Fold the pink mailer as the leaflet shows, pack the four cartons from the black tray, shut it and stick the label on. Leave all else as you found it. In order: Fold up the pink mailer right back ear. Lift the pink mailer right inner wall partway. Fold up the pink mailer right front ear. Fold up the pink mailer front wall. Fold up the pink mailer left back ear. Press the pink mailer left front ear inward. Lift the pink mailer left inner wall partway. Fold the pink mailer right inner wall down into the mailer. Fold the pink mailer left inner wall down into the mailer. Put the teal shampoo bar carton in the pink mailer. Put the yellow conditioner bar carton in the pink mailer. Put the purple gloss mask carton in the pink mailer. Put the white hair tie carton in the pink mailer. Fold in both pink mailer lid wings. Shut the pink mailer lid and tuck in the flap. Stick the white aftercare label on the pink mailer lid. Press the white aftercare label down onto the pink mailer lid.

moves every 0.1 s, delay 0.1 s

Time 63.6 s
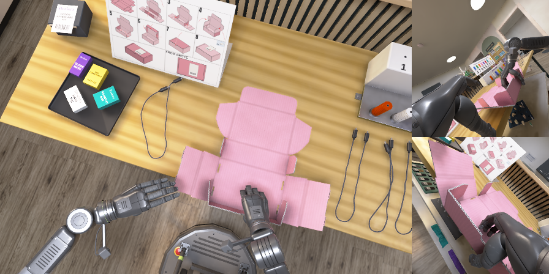C576 R532736248499600505489495599062t515508624i520584625m503586625r487578622l472580609e569726162 L468709254567571523433571477096t515512623i521394624m504395625r487394622l472396603e374685179

R502503502484500503500e508489528 L525496524500505507500t500485501i500509501m500511500r500510500l500508504
R502503503484500503500 L530495532500506509500t500484501i500512501m500513500r500512500l500509504e503484561
L527496530499505508500t500487500i500512500m500512500r500512500l500508504e511495550
L526495528500506509500t500486500i500512500m500512500r500512500l500506503e517506544
L528495527500506510500t500486500i500511500m500512500r500512500l501509502e525515543
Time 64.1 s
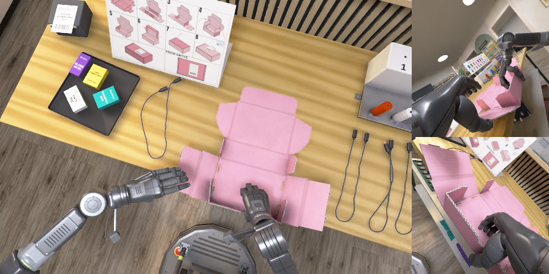C576 R532734249496600491489508599061t515508624i521582625m503584624r487578622l472580609e571723170 L478708263561577518425564482073t515495624i521407626m504408625r487407621l472405607e376680198

L531496530500507510500t500488500i500512500m500512500r500512500l501514501e533523544
L533496532499508511500t500496500i500512500m500512500r500512500l500511500e539521547
L534497533499509512500t500498500i500505500m500505500r500505500l499506499
L534497533500509513500t500498500i500505500m500505500r500505500
L532499531500509513500m500502500l500504500
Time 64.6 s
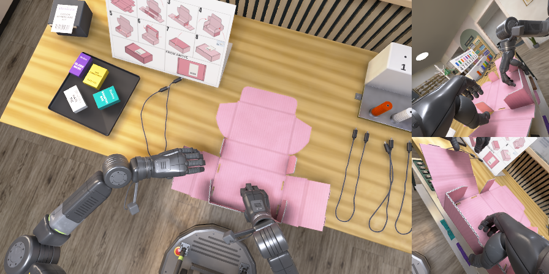C576 R532734248496600491489508599061t515508624i521583625m503585624r487578622l472580609e571723170 L491707277549587510413549492041t515481624i521425626m504426625r487424622l472421609e392689220

L529499528500509513500t500497500i500504500
L527501526500509513500t501486497i500509498m500504499
L525503523500509513500t500497500i500503500m500501500
L523504521500509513500t500503500i500498500m500499500
L521505518500510513500
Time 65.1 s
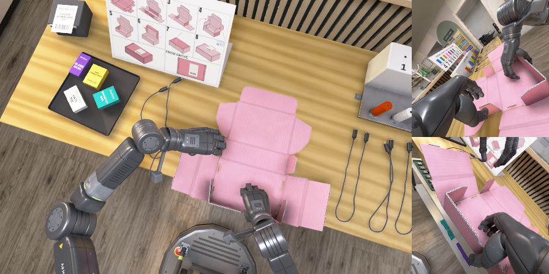C576 R532734248496600491489508599061t515508624i521583625m503585624r487578622l472580609e571723170 L504708290530595504405529506025t515472623i521433625m504430625r487427621l472425609e415687240

L518506515500510514500
L516508512500510514500
L514510511500509513500
L512514509500508511500
L509516506500506509500
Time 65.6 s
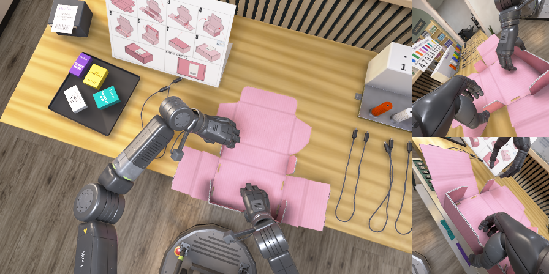C576 R532734248496600491489508599061t515508624i521582625m503585624r487578622l472580609e571723170 L511712296510599500403510520036t515479624i521428625m504427625r487427621l472425609e435679250

L505512503500504506500
hold
hold
hold
hold
hold
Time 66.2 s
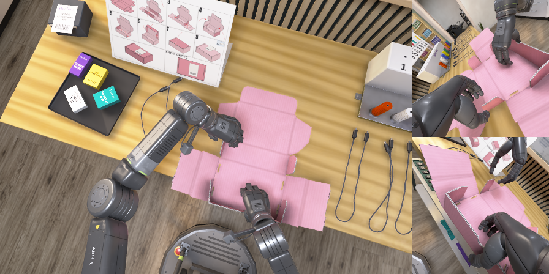C576 R532734249496600491489508599061t515508624i521582625m503585624r487578622l472580609e571723170 L514717299499600500404499528036t515479624i521428625m504427625r487427621l472425609e442677252

L501499499
L501499498
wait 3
L501512499t500498500i500503500m500503500r500503500l500503500
L501525499t500496500i500504500m500504500r500505500l500505500
L501531499i500504500m500504500r500505500l500505500
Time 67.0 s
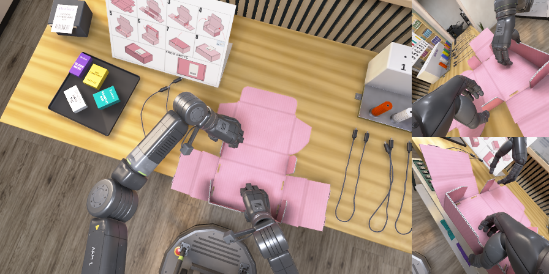C576 R532734249496600491489508599061t515508624i521582625m503585624r487578622l472580609e571723170 L514718298499600500404500528035t515479624i521429625m504428625r487427621l472426609e442678251

L501524500t500497500i500504500m500504500r500505500l500505500
L500514500t500497500i500504500m500504500r500505500l500505500
Li500504500m500504500r500505500l500505500
Lt500497500i500504500m500504500r500505500l500505500
Lt500497500i500504500m500504500r500505500l500505500
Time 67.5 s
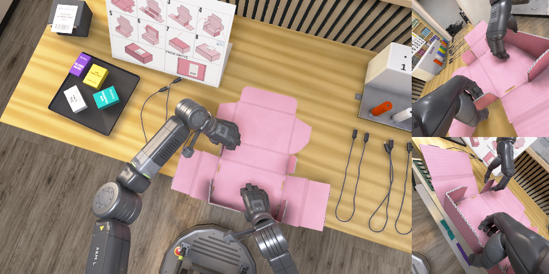C576 R532734249496600491489508599061t515508624i521582625m503585624r487578622l472580609e571723170 L514728298499600499404500528024t515474624i521435625m504435625r487436622l472434609e443682250

Lt500497500i500504500m500504500r500505500l500505500
Lt500497500i500505500m500504500r500505500l500506500
Lt500496500i500505500m500504500r500505500l500506500
Li500505500m500504500r500505500l501506500
Lt500496500i500505500m500504500r500505500
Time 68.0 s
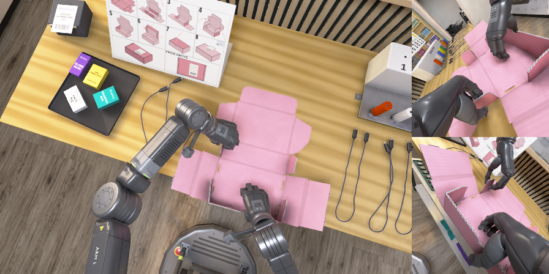C576 R532734249496600491489508599061t515508624i521582625m503585624r487578622l472580609e571723170 L514728298499600500404500528013t515469624i521442625m504441625r487444622l472443609e443682250

L501499499502500500500t500496500i500505500m500505500r500504500
L500498497507499498500t500496500i500505500m500505500l500501500
L500498494513499497500t500496500m500505500e473507493
L499497493517500496500t499500500i500501499m499500500r500502500l500502500
L499496491518500497500t502485495i499509496m500502498r500504500l500504500
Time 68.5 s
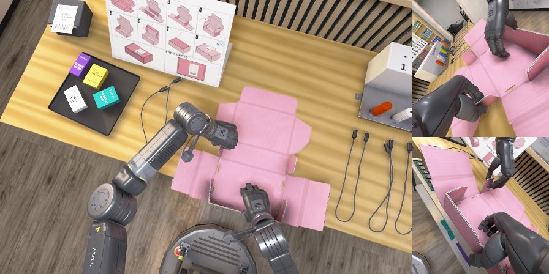C576 R532734249496600491489508599061t515508624i521582625m503585624r487578622l472580609e571723170 L514728298501600508404499527002t515465624i521448626m504448625r487449622l472447609e438684249

L499496491518500497500t504470486i499516492m500506496
L500495490518500496500t507460477i498522488m501510494r501507497
L500496490518500496500t506463478m501509495r502509496
L499495490518499496500t507463479i501523489m501510495r502510495
L499496490518499497500
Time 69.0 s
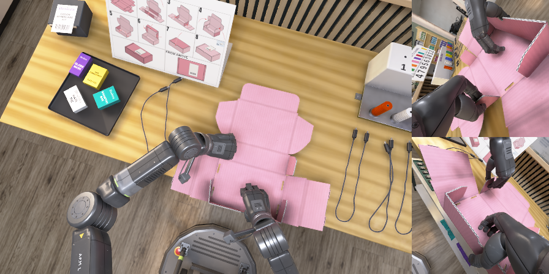C576 R532734249496600491489508599061t515508624i521582625m504585624r487578622l472580609e571723170 L514727295507593537404497526000t515461623i520449625m504449624r487450623l472451609e425687243

L499497489518499497500
L499498489518499497500
L499498489517499497500
L500498492511499497500
hold
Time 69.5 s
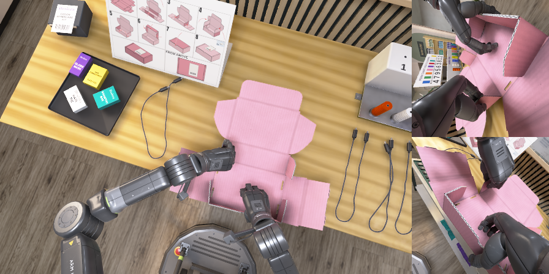C576 R532734248496600491489508599061t515507624i521581625m504584624r487578622l472580609e571723170 L513725292511579560403495524000t515462623i521450625m504449624r486451623l472451609e415691237

hold
hold
L499498492501499501500t504468484i498518491m501507496
L497497485502498501500t503473487i498515492m501505497
L496498480502498501500t503476490i499514494m501504498
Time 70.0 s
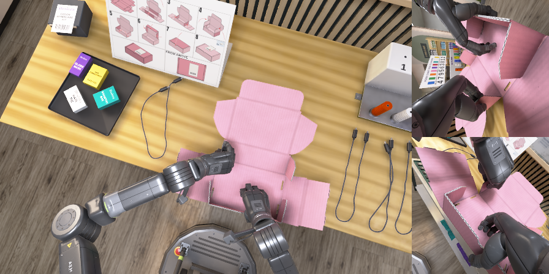C576 R532734248496600491489508599060t515507624i521581625m504584624r487578622l472580609e571723170 L513725290512574566403496523000t515462623i521450625m504449624r486451623l472451609e414692235

L496500479502498501500t502478491i497512495r503507496
L496503479501498501500t501479492i494511495m500502499r502506497
L496505479501498501500t501480492r502504498
L497509479501498501500t502481493i498509496m500501500
L497512480500497502500t504481493
